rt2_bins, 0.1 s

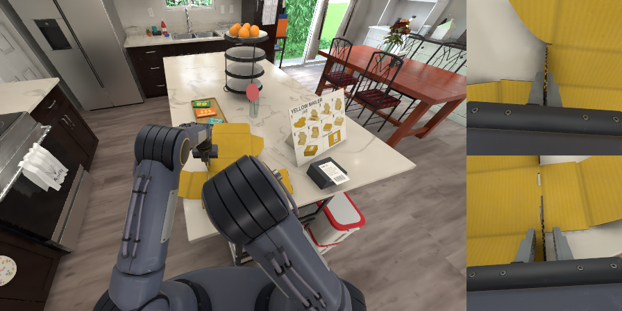R 427 -113 38, 70 0 -71, 0 -100 0, 26. L 618 124 47, 15 0 -99, 0 -100 0, 2. Base. Head 0 46. Camera 54 0 682, 70 0 -72, 0 -100 0

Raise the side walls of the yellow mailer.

0 127 128 128 128 127 128 255 128 128 128 128 129 128 194 128 128 128 128 128
